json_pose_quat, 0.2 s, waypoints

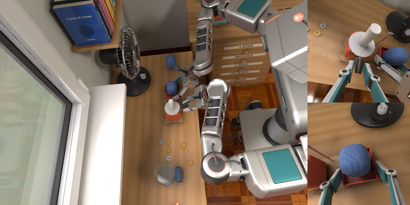R 604 -189 43, 57 0 -82, 0 -100 0, 85. L 546 -58 106, 54 -15 -83, 0 -98 19, 26. Camera 530 512 1274, 14 -46 -88, -99 1 -16
{"right": {"position": [0.604, -0.189, 0.043], "rotation": [0.001, -0.954, 0.001, -0.301], "gripper": 0.085}, "left": {"position": [0.546, -0.058, 0.106], "rotation": [0.089, 0.955, 0.028, 0.282], "gripper": 0.026}}

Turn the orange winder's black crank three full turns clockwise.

{"right": {"position": [0.604, -0.190, 0.043], "gripper": 0.071}, "left": {"position": [0.546, -0.058, 0.105], "gripper": 0.000}}
